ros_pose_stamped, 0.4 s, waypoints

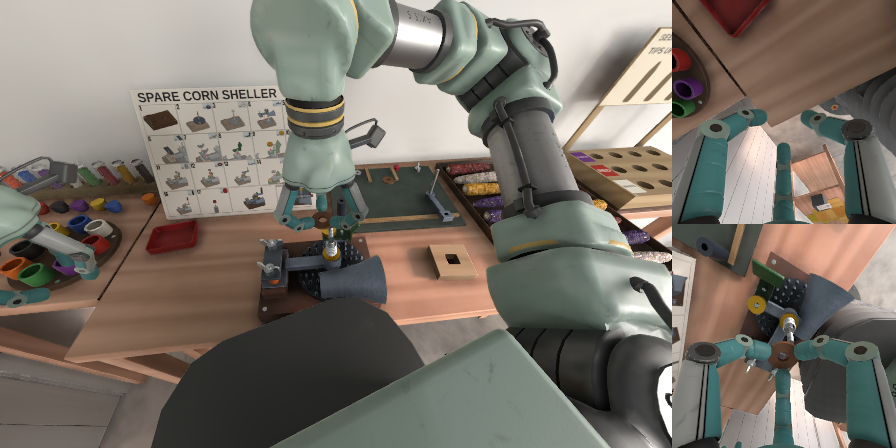R 332 -101 174, 0 0 -100, -95 31 0, 29, tips 0 -24 132, 19 10 132, -19 10 132. L 395 267 148, 1 0 -100, -27 -96 -1, 45, tips 0 30 146, 27 -15 147, -26 -16 146. Base. Head -22 47. Camera 99 -29 430, 63 -26 -73, -37 -93 0
right_pose: {position: {x: 0.3324, y: -0.1006, z: 0.1736}, orientation: {x: -0.587, y: 0.810, z: 0.000, w: 0.000}}
right_gripper: {position: 0.0289}
right_thumb: {thumb_x: 0.0000, thumb_y: -0.0241, thumb_z: 0.1322}
right_index: {index_x: 0.0194, index_y: 0.0098, index_z: 0.1323}
right_middle: {middle_x: -0.0192, middle_y: 0.0097, middle_z: 0.1319}
left_pose: {position: {x: 0.3948, y: 0.2674, z: 0.1482}, orientation: {x: -0.991, y: 0.136, z: -0.003, w: 0.002}}
left_gripper: {position: 0.0449}
left_thumb: {thumb_x: 0.0000, thumb_y: 0.0304, thumb_z: 0.1464}
left_index: {index_x: 0.0267, index_y: -0.0152, index_z: 0.1469}
left_middle: {middle_x: -0.0259, middle_y: -0.0156, middle_z: 0.1461}
base: {forward: 0.0000, left: 0.0000, turn_left: 0.000}
head: {pan: -0.384, tilt: 0.821}

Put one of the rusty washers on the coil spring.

right_pose: {position: {x: 0.3249, y: -0.1109, z: 0.1534}, orientation: {x: -0.587, y: 0.809, z: 0.033, w: -0.010}}
right_gripper: {position: 0.0139}
right_thumb: {thumb_x: 0.0000, thumb_y: -0.0222, thumb_z: 0.1310}
right_index: {index_x: 0.0161, index_y: 0.0080, index_z: 0.1307}
right_middle: {middle_x: -0.0166, middle_y: 0.0077, middle_z: 0.1301}
left_pose: {position: {x: 0.3948, y: 0.2670, z: 0.1483}, orientation: {x: -0.991, y: 0.136, z: -0.003, w: 0.003}}
left_gripper: {position: 0.0450}
left_thumb: {thumb_x: 0.0000, thumb_y: 0.0307, thumb_z: 0.1464}
left_index: {index_x: 0.0268, index_y: -0.0154, index_z: 0.1469}
left_middle: {middle_x: -0.0261, middle_y: -0.0161, middle_z: 0.1462}
base: {forward: 0.0001, left: -0.0001, turn_left: 0.000}
